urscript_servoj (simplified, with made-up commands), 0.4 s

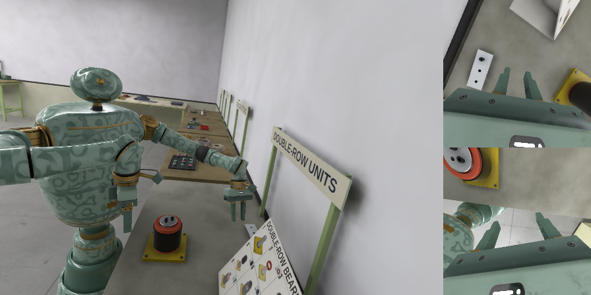R joints 107 38 -93 112 136 -110 52, 423 -143 241, 0 0 -100, 84 -54 0, 75. L joints 68 37 -54 77 97 -99 24, 609 243 131, 27 -21 -94, -60 -80 1, 30. Torso joints 369. Base. Camera 912 -508 667, -47 83 -29, 84 52 13
right: servoj([1.8735, 0.6666, -1.6221, 1.9503, 2.3726, -1.9227, 0.9027])
right: rq_move(81)
left: servoj([1.1790, 0.6429, -0.9386, 1.3523, 1.6893, -1.7244, 0.4186])
left: rq_move(185)
set_torso([0.369])
set_base([0.000, 0.000, 0.0000])

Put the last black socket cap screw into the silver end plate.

left: servoj([1.2180, 0.5487, -0.9265, 1.0055, 1.5154, -1.5815, 0.4352])
set_base([0.000, 0.000, -0.0005])
